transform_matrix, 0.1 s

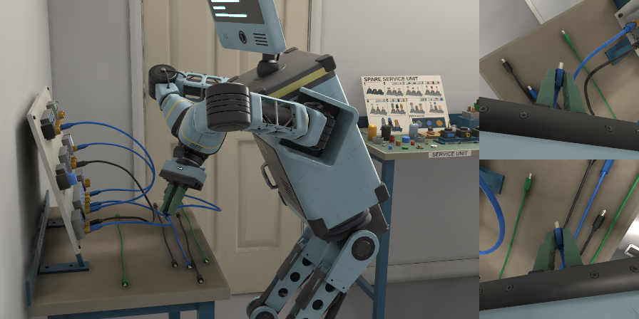R 380 -146 99, 49 -24 -84, -76 -58 -29, 13. L 430 231 163, 44 35 -83, 69 -72 7, 13. Base. Camera 611 1815 674, -22 -95 -23, -97 22 1
right matrix: 0.417 -0.763 0.493 0.380 -0.780 -0.580 -0.237 -0.146 0.467 -0.286 -0.837 0.099; gripper: 0.013
left matrix: 0.566 0.695 0.444 0.430 0.606 -0.716 0.347 0.231 0.559 0.072 -0.826 0.163; gripper: 0.013
base: 0.000 0.000 0.000

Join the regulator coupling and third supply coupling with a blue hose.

right matrix: 0.507 -0.664 0.550 0.388 -0.752 -0.653 -0.096 -0.108 0.422 -0.365 -0.830 0.104; gripper: 0.000
left matrix: 0.641 0.595 0.485 0.450 0.547 -0.797 0.256 0.226 0.539 0.101 -0.836 0.186; gripper: 0.000
